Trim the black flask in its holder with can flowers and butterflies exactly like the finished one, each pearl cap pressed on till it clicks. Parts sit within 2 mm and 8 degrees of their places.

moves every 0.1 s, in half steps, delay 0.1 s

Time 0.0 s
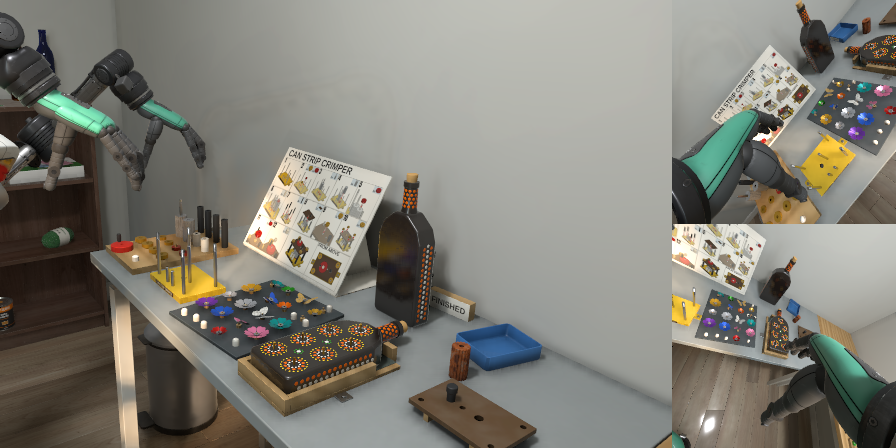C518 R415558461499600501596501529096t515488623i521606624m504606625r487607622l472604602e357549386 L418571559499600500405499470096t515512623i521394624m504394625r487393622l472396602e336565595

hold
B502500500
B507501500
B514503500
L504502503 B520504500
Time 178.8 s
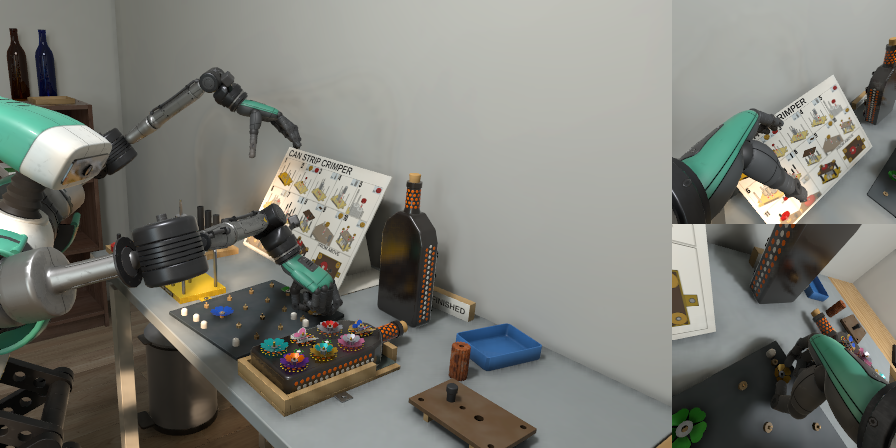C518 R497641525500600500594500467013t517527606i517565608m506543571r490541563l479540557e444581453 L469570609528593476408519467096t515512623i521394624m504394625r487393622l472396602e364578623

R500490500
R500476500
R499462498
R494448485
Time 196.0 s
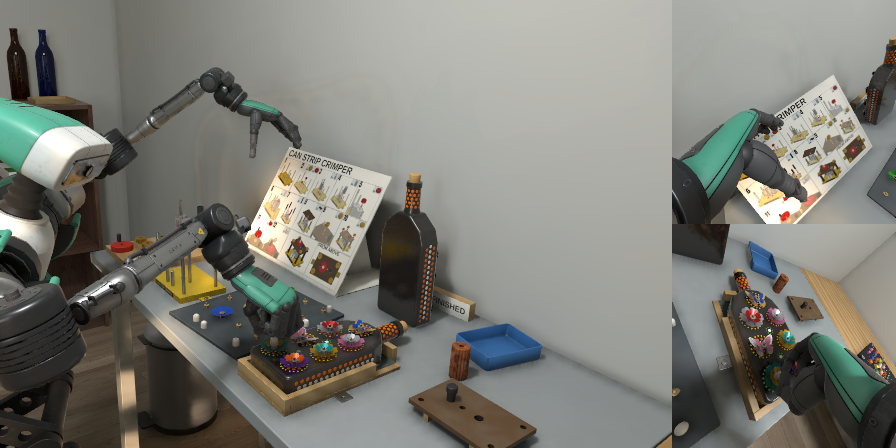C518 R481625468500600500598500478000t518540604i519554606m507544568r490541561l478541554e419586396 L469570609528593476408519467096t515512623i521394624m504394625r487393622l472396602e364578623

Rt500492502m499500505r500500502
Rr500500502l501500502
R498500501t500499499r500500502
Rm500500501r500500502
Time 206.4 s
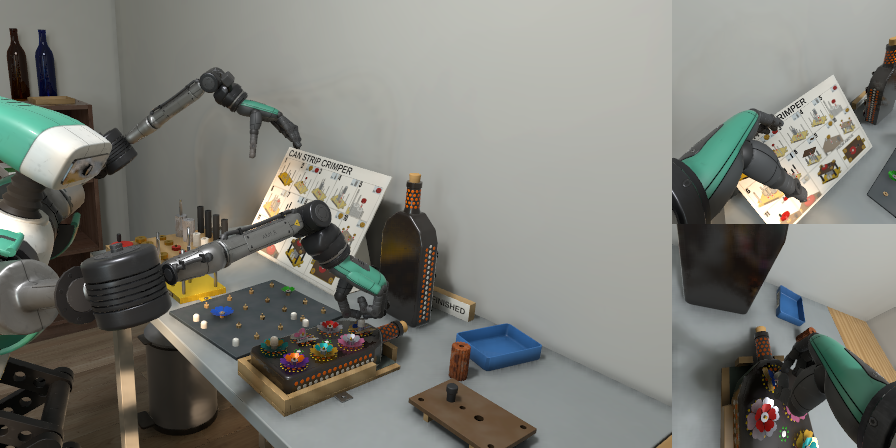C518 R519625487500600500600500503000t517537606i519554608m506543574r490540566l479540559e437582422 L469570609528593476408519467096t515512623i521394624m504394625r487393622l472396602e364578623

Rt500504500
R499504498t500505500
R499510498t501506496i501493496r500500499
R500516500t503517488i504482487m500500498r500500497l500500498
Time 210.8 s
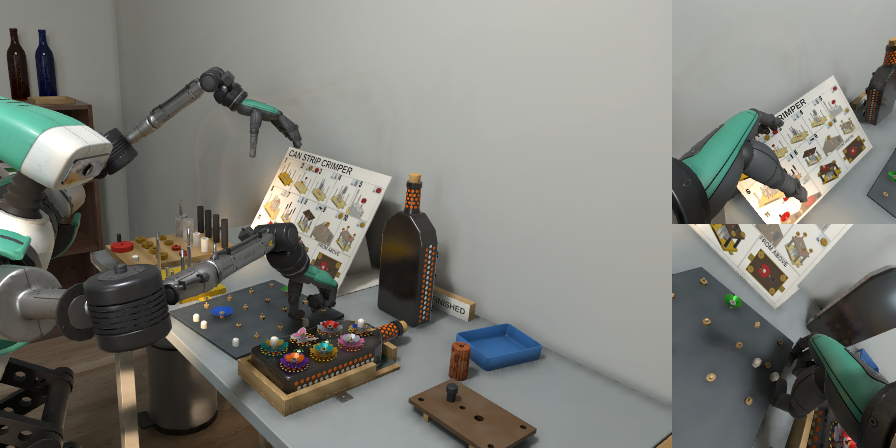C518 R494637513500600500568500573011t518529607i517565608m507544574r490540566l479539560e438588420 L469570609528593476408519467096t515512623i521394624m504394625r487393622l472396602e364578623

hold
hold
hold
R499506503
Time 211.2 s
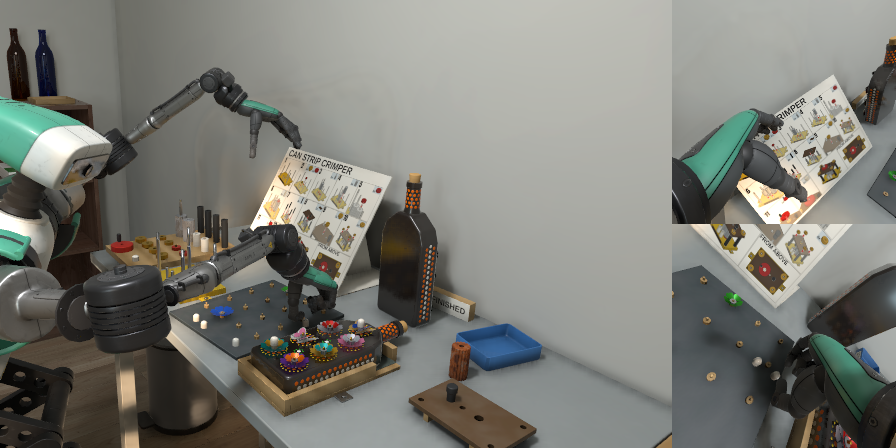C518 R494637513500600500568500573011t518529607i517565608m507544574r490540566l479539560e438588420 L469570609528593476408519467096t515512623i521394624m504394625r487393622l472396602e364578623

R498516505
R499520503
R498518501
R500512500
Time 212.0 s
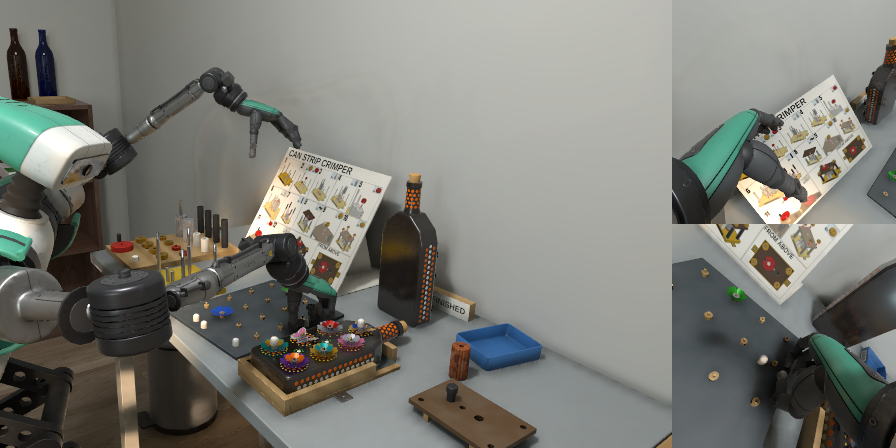C518 R494642514500600500568500573011t518529607i517565608m507544574r490540566l479539560e439590420 L469570609528593476408519467096t515512623i521394624m504394625r487393622l472396602e364578623

Rt500505500i501495500
hold
Ri501495500
Ri500495500
Rt500501500i500495500
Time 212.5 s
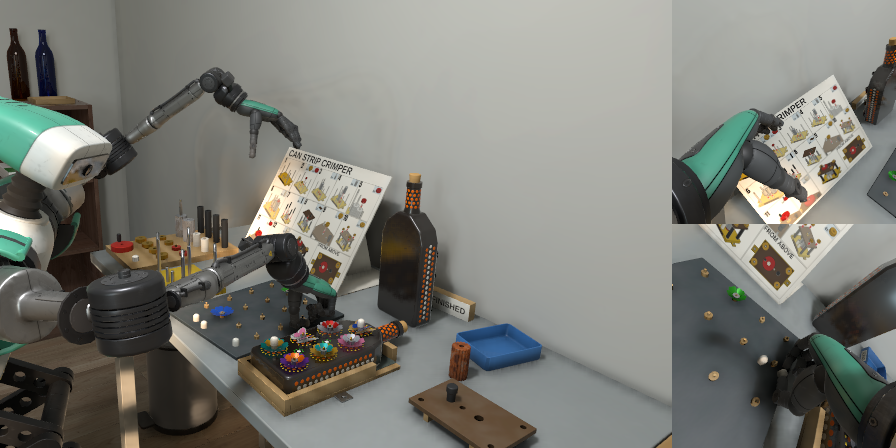C518 R494642514500600500568500573004t518534607i518561608m507544574r490540566l479539560e439590420 L469570609528593476408519467096t515512623i521394624m504394625r487393622l472396602e364578623

Rt500502500i500495500
Rt500499499i500499499l500500499
Rt500500498m500500497r500500498l500500498
Rt500503498i500497498r500500497l500500497
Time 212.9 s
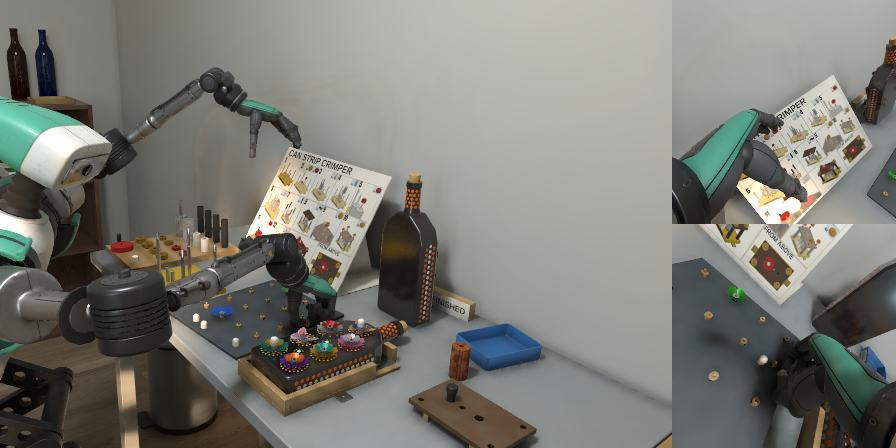C518 R494642514500600500568500573002t517534607i518557608m507544574r490540566l479539560e439590420 L469570609528593476408519467096t515512623i521394624m504394625r487393622l472396602e364578623

Ri500497499m500500497r500500497
Rm500500497r500500497l501501498
Rr500501498
Rt501502499l500501499
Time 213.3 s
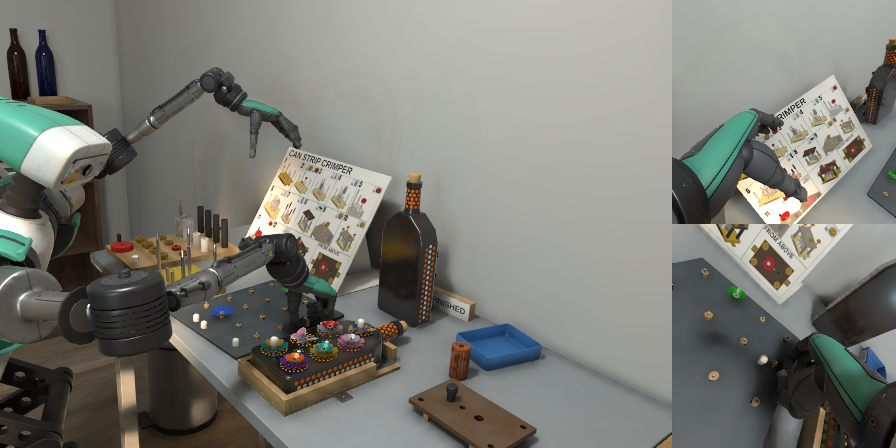C518 R494642514500600500568500573002t517534606i518557608m507544570r490540563l479539557e439590420 L469570609528593476408519467096t515512623i521394624m504394625r487393622l472396602e364578623

R500496500r500501499
R500488500
R500478500
R497466499
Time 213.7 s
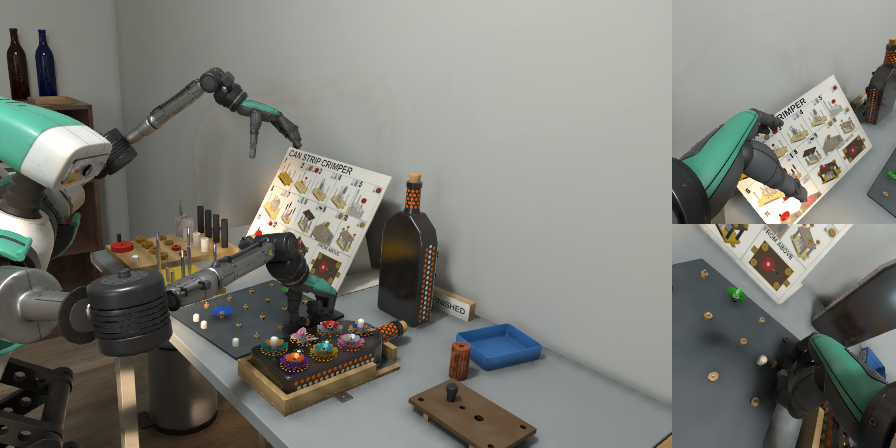C518 R494641514500600500568500573002t518534606i518557608m507544569r490541561l479540556e439590420 L469570609528593476408519467096t515512623i521394624m504394625r487393622l472396602e364578623

R500450496
R504432491e492472497
R510422477
R521422458
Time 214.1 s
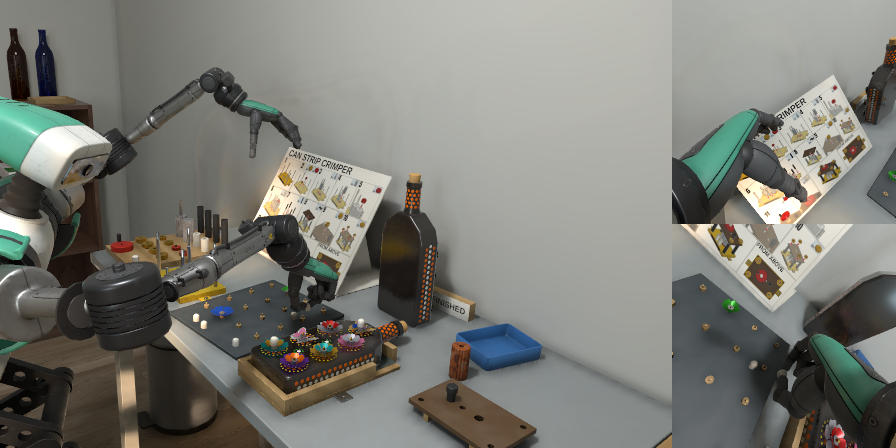C518 R494631513500600500568500573002t518534606i518557608m507544569r490541561l479540556e438586420 L469570609528593476408519467096t515512623i521394624m504394625r487393622l472396602e364578623

R531440439
R540456425
R544476416
R545490413e485506472
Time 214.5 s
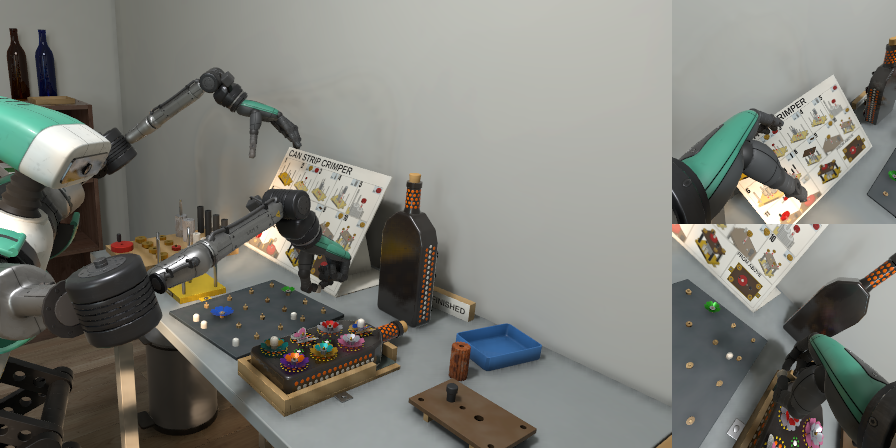C518 R500618501500600500568500573002t518534606i518557608m507544569r490541561l479540556e435584416 L469570609528593476408519467096t515512623i521394624m504394625r487393622l472396602e364578623

R545504413
R546514415
R540524425
R530532441
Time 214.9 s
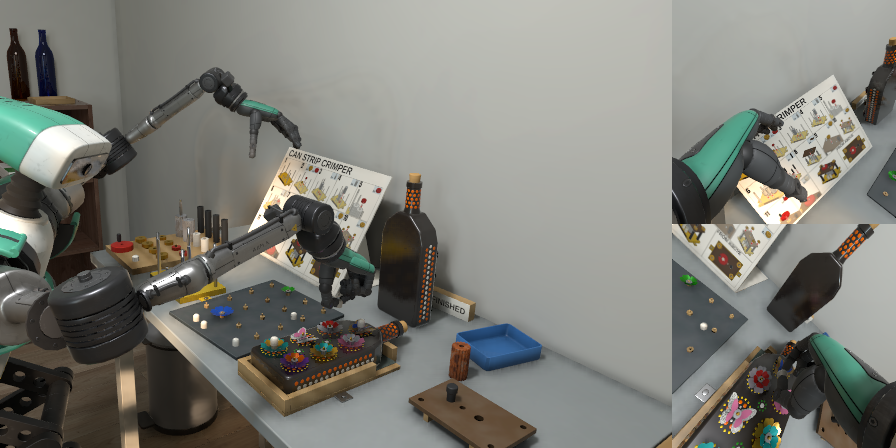C518 R509617485500600500568500573002t518534606i518557608m507544569r490541561l479540556e432587411 L469570609528593476408519467096t515512623i521394624m504394625r487393622l472396602e364578623

R519530463
R508526485
R501518497t499501500m500500499l500500499
R498510501
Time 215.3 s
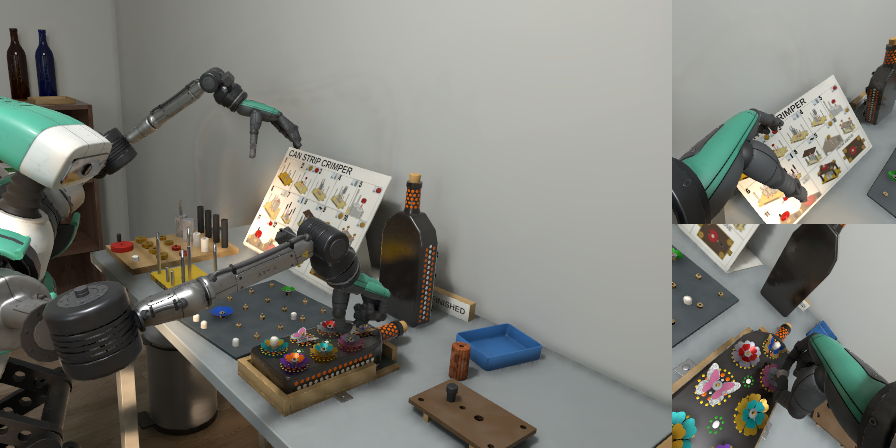C518 R515624474500600500568500573002t518534606i518557608m507544569r490541561l479540556e431590408 L469570609528593476408519467096t515512623i521394624m504394625r487393622l472396602e364578623

hold
hold
R498500501
R497502504
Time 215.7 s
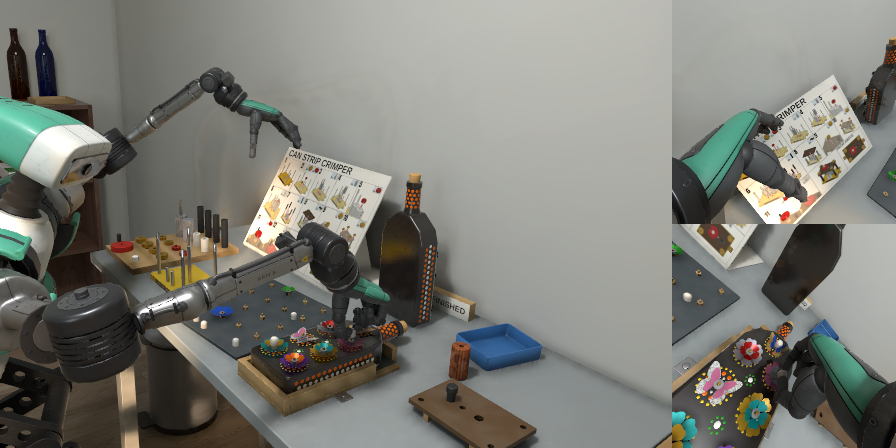C518 R515625474500600500568500573002t517534606i518557608m507544568r490541561l478540555e431591408 L469570609528593476408519467096t515512623i521394624m504394625r487393622l472396602e364578623

R497504504
R498504501
R499506498
R499506498
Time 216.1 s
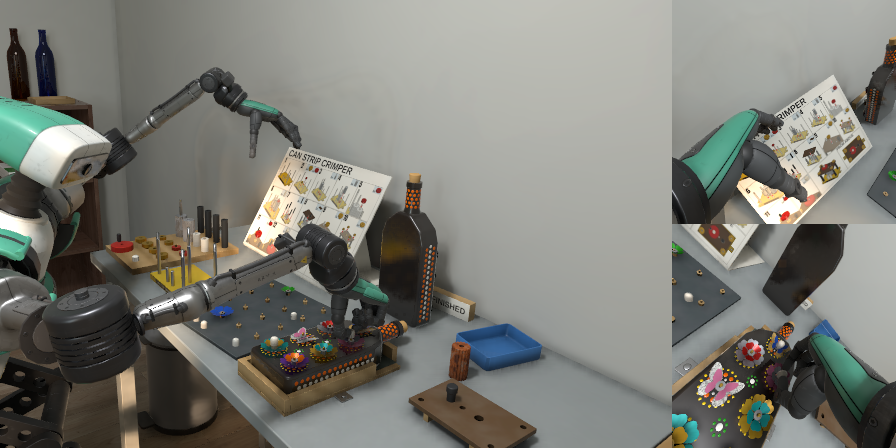C518 R514626475500600500568500573002t517534606i518557608m507544568r490541561l478540555e431591408 L469570609528593476408519467096t515512623i521394624m504394625r487393622l472396602e364578623

R500504500
R500502500
hold
hold
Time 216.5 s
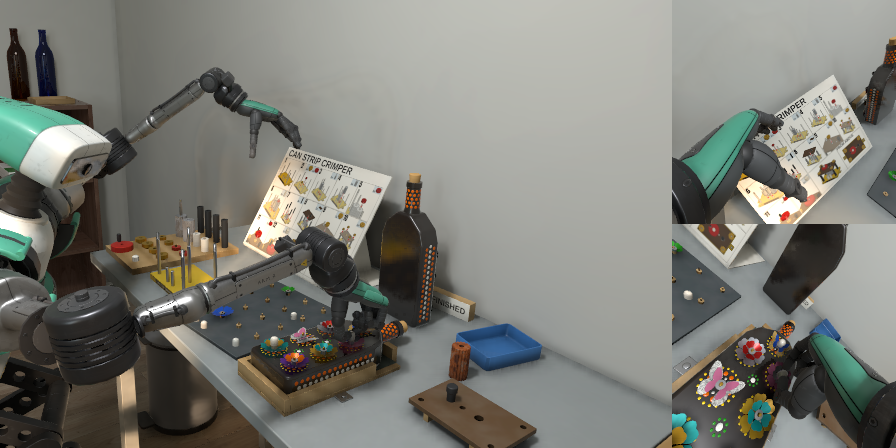C518 R514627475500600500568500573002t517534606i518557608m507544568r490541561l478540555e431591408 L469570609528593476408519467096t515512623i521394624m504394625r487393622l472396602e364578623

hold
Rt500501500i500499500
Rt500499500i500501500
Rt500498500
Rt500498500i500502500
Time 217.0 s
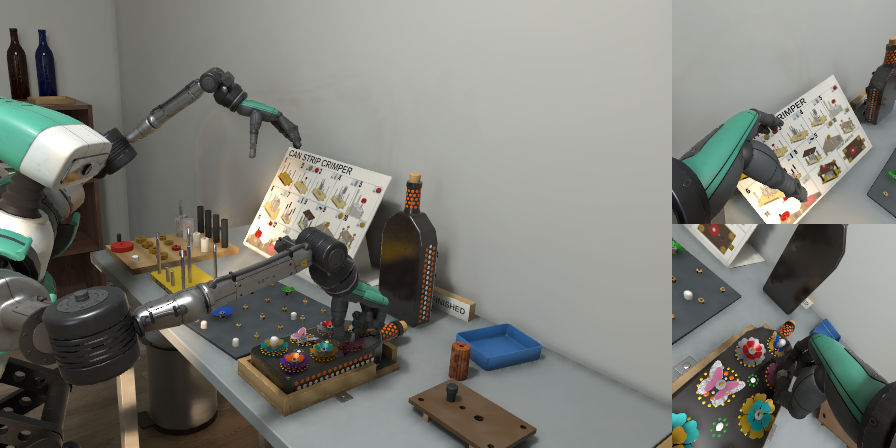C518 R514627475500600500568500573002t517533607i518557608m507544568r490541561l478540555e431591408 L469570609528593476408519467096t515512623i521394624m504394625r487393622l472396602e364578623

Rt500497500i500503500
Rt500499500i499504500m500500501r500500501l500500501
Rt500501500m500500503r500500502l500500502
Rm500500505l500499504
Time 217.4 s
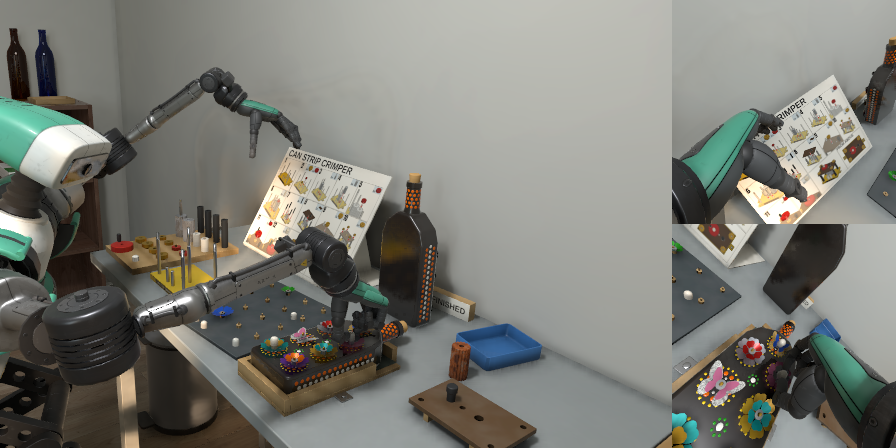C518 R514627475500600500568500573007t517530607i518561608m507544568r490541561l478540555e431591408 L469570609528593476408519467096t515512623i521394624m504394625r487393622l472396602e364578623

R500494500r500500502l501499503
R500490500m499500502r500500502l500500502
R500486500m499500502l500500501
R500488500r500500502l500500501
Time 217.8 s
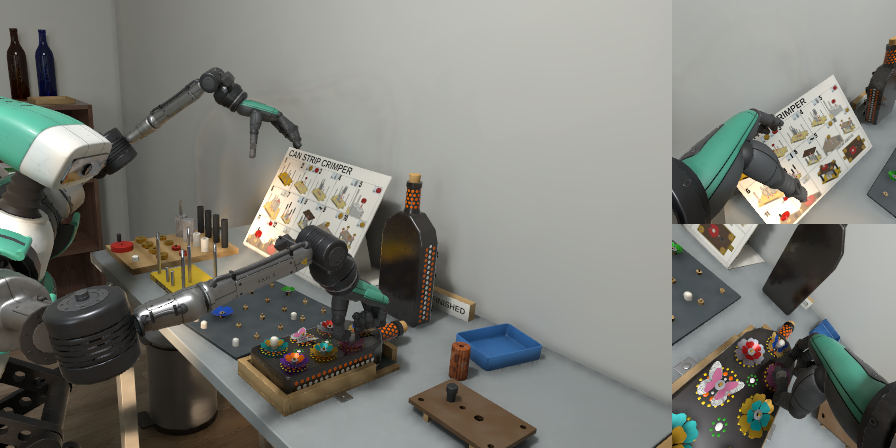C518 R514626475500600500568500573006t517532607i518562608m507544573r490541564l479539559e431591408 L469570609528593476408519467096t515512623i521394624m504394625r487393622l472396602e364578623

R500492500m500500501
Rr500499501
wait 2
Rt501505500i501494500
hold
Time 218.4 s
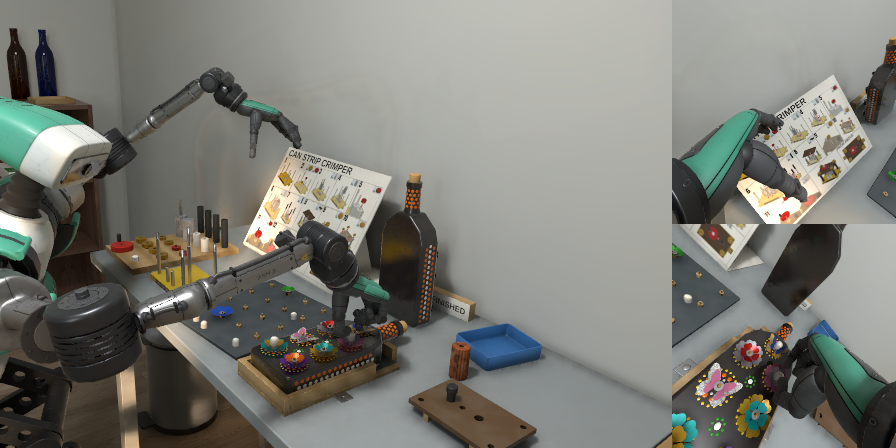C518 R514625475500600500568500573006t517532607i518562608m506544574r491540566l478539559e432591408 L469570609528593476408519467096t515512623i521394624m504394625r487393622l472396602e364578623

Rt500504500i501494500
Ri501494500
Ri501494500
Rt500501500i500496499
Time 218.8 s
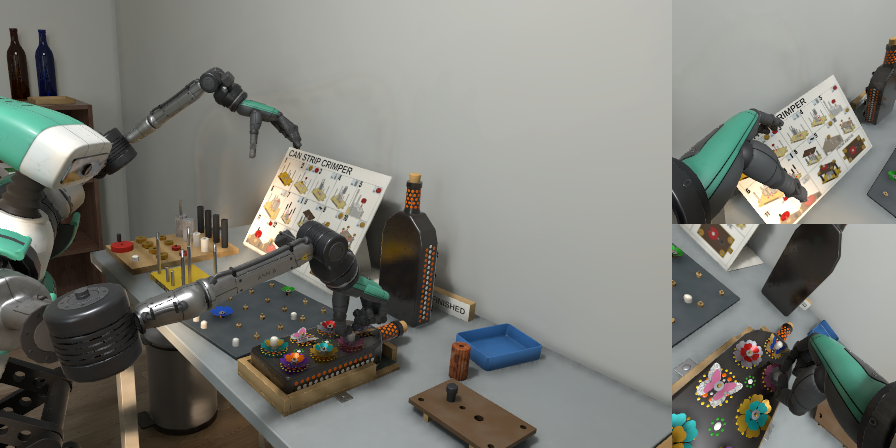C518 R514625475500600500568500573000t518537607i519555609m506544574r491540566l478539559e432591408 L469570609528593476408519467096t515512623i521394624m504394625r487393622l472396602e364578623

Rt500502500
Rt500504500
R500502500t500505500
R500506500t500503498i500497498e496496497
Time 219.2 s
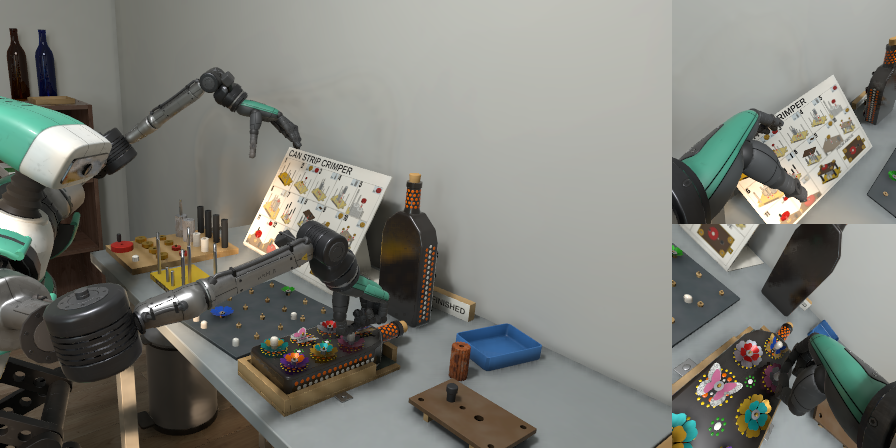C518 R514625475500600500568500573000t517539607i519552608m506544574r491540566l478539559e432591408 L469570609528593476408519467096t515512623i521394624m504394625r487393622l472396602e364578623

R500512500t501506496i502492496m500500498r500500498l501500498
R500518500t503517488i504483487m500500497r500500497
R499522498t505526479i505476478m500500497l501500497
R499528498t506528476i504475476m500500497r500500497
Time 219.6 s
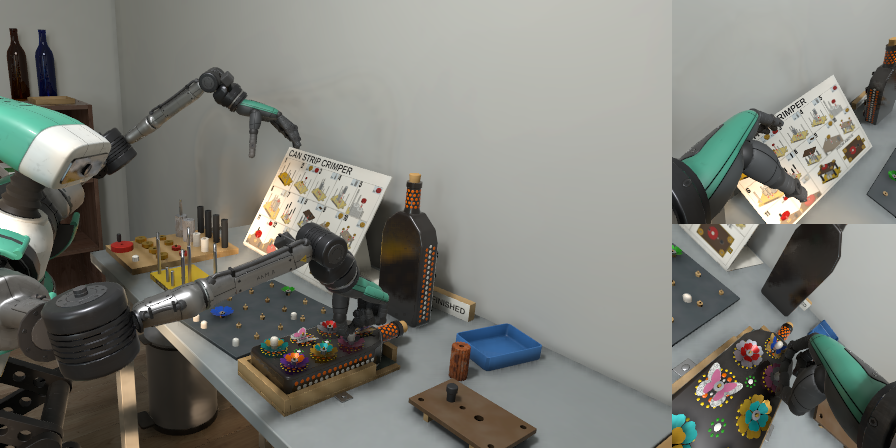C518 R514625475501600501568499573000t517541605i521551607m506544572r491540564l479539558e431590408 L469570609528593476408519467096t515512623i521394624m504394625r487393622l472396602e364578623

R502532499m500500497r500500497l500500497
R502534499t507527477m500500497
Rm500500497r499500497l500501498
Rm500500497l501501498
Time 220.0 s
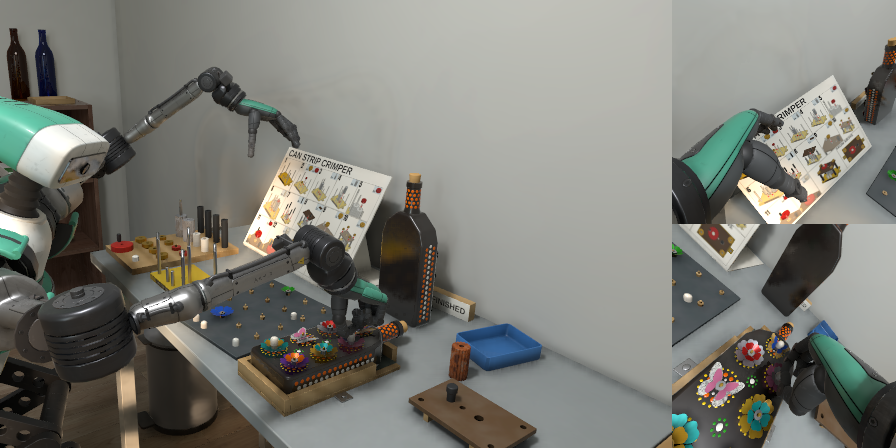C518 R514626475501600501568498573000t516542604i520551606m506544568r491540560l479539555e431591408 L468570609528593476408519467096t515512623i521394624m504394625r487393622l472396602e364578623

R502530499m500500497r500501497l500501498
R502522499m500500497r500501498l500501498
R502514499m500501498
R502506499m500501498r500501499l500501499
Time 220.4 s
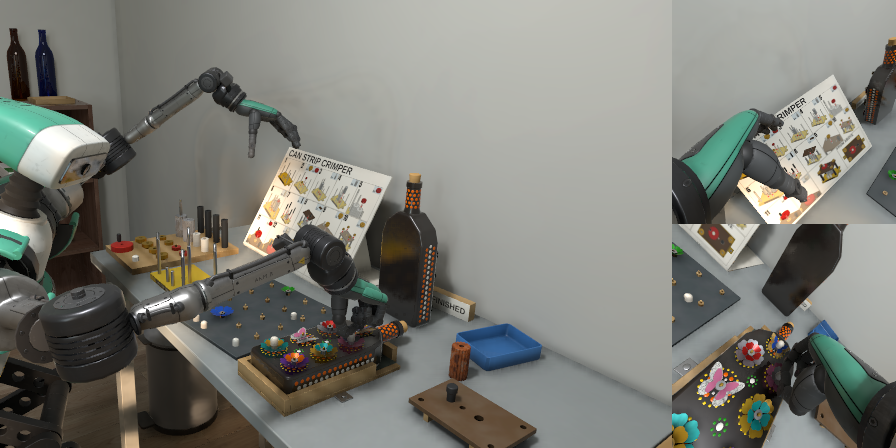C518 R514626475501600501568499573000t516542605i520551606m506544564r490541557l479541552e431591408 L469570609528593476408519467096t515512623i521394624m504394625r487393622l472396602e364578623

R502500499t506524481i505477480m500501500r500501500
R502500499t504512492i502490492m500499504r500500502l501499503
R502496499t502495500i499508499m500500506r500499506l500499503
R500488500t501487501i498514501m500498508l501498506
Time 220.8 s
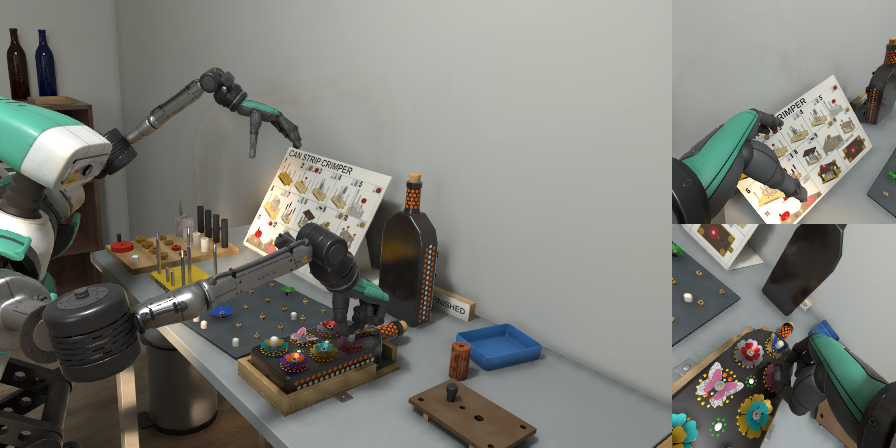C518 R514626475500600500568500573000t516542605i520551606m506544566r490541558l479541553e431591408 L469570609528593476408519467096t515512623i521394624m504394625r487393622l472396602e364578623

R498486501t501487502i498513502m500500503l500499505
Rm500500502r500500502
Rm500500503r500500502l500500502
R500500500r500500502
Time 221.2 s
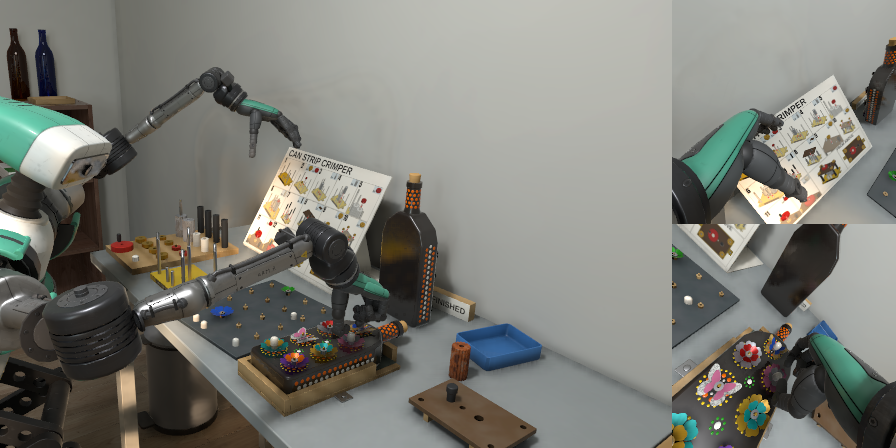C518 R514624475500600500568500573010t518529606i518565608m506544571r490540563l478539559e431590408 L469570609528593476408519467096t515512623i521394624m504394625r487393622l472396602e364578623

Rr500500502
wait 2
R498492501
R497486506
R488484520
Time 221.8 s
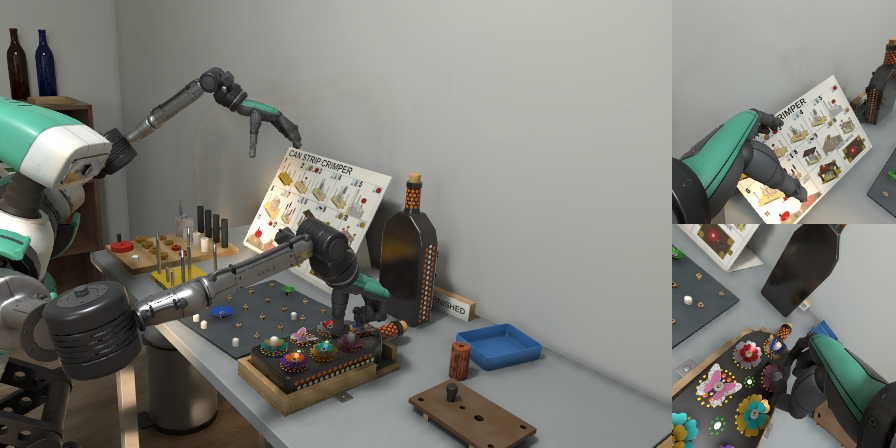C518 R514623475500600500568500573010t518529606i518565608m506543574r490540566l479539559e432590409 L469570609528593476408519467096t515512623i521394624m504394625r487393622l472396602e364578623

R478488536
R466490556e501486506
R456494575e504484512
R449500588e510486519
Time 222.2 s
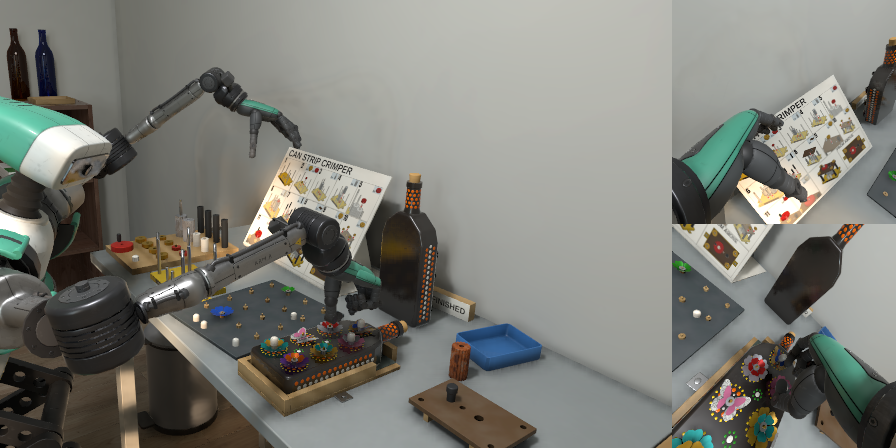C518 R510621482500600500568500573010t518529606i518565608m506543574r490540566l479539559e432588410 L469570609528593476408519467096t515512623i521394624m504394625r487393622l472396602e364578623

R446506591e512488523
R446512591e515488528
R445516590e515486533
R446528587
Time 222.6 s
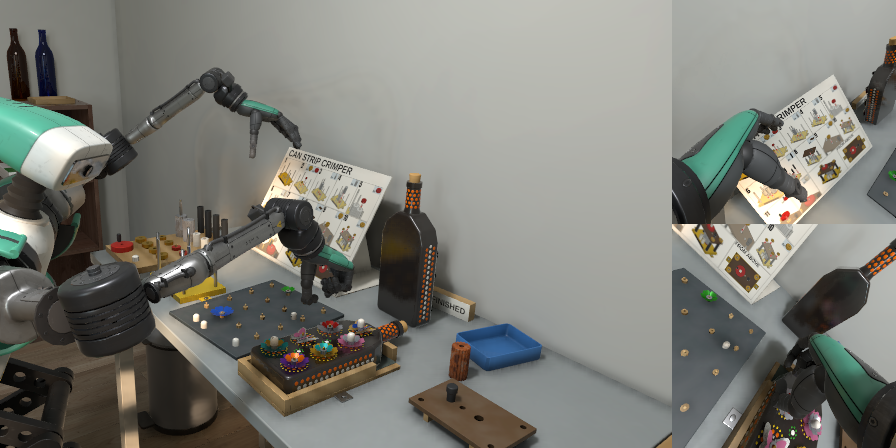C518 R499622501500600500568500573010t518529606i518565608m506543574r490540566l479539559e434585415 L469570609528593476408519467096t515512623i521394624m504394625r487393622l472396602e364578623

R451538582
R462552565
R474556545
R485546524
